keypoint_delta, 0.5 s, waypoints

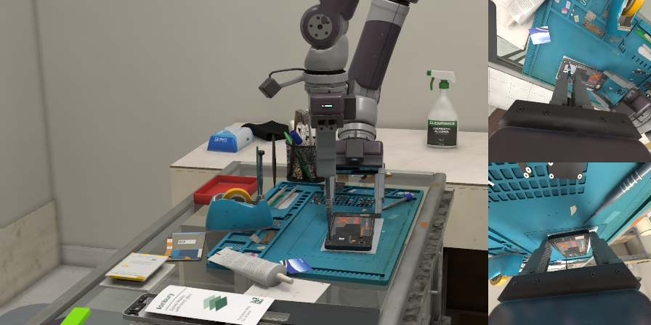R 177 462 1357, -12 80 -59, 98 0 -19, 74. L 117 349 1238, 0 100 0, 3 0 100, 14. Base. Camera 486, -1 26 96, 100 3 0

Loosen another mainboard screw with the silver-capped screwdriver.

R500500500506499499494500501 L499501500500500488501500515 B500500500
